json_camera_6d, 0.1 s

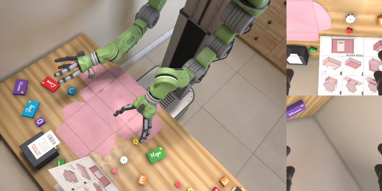R -379 -112 1059, -94 33 -11, 28 52 -81, 126, tips 18 -74 147, 18 74 147, -18 74 147, -18 -74 147. L -50 121 955, -52 70 49, 69 68 -23, 126, tips 18 74 147, 18 -74 147, -18 -74 147, -18 74 147. Base. Camera 1140, 13 -44 -89
{"right": {"position": [-0.379, -0.112, 1.059], "rotation": [0.210, 0.786, 0.581, 0.281, 0.521, -0.806], "gripper": 0.126, "thumb": [0.018, -0.074, 0.147], "index": [0.018, 0.074, 0.147], "middle": [-0.018, 0.074, 0.147], "ring": [-0.018, -0.074, 0.147]}, "left": {"position": [-0.050, 0.121, 0.955], "rotation": [0.497, -0.219, 0.840, 0.695, 0.680, -0.234], "gripper": 0.126, "thumb": [0.018, 0.074, 0.147], "index": [0.018, -0.074, 0.147], "middle": [-0.018, -0.074, 0.147], "ring": [-0.018, 0.074, 0.147]}, "base": [0.000, 0.000, 0.000]}

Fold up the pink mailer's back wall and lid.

{"right": {"position": [-0.382, -0.121, 1.076], "rotation": [0.281, 0.708, 0.648, 0.110, 0.647, -0.755], "gripper": 0.126, "thumb": [0.018, -0.074, 0.147], "index": [0.018, 0.074, 0.147], "middle": [-0.018, 0.074, 0.147], "ring": [-0.018, -0.074, 0.147]}, "left": {"position": [-0.050, 0.121, 0.954], "rotation": [0.497, -0.218, 0.840, 0.695, 0.680, -0.234], "gripper": 0.126, "thumb": [0.018, 0.074, 0.147], "index": [0.018, -0.074, 0.147], "middle": [-0.018, -0.074, 0.147], "ring": [-0.018, 0.074, 0.147]}, "base": [0.000, 0.000, 0.000]}
